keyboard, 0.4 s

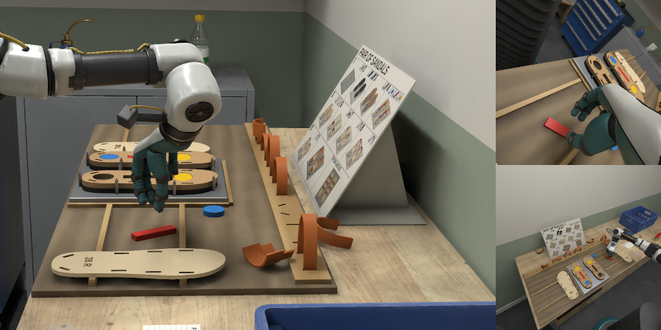R -145 450 1287, 0 100 0, -56 0 83, 24, tips 15 27 125, 24 67 126, 6 67 126, -10 40 66, -21 39 59. Base. Camera 525, 1 29 96, 100 -3 0

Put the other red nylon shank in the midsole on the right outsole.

> d2 f36 w1
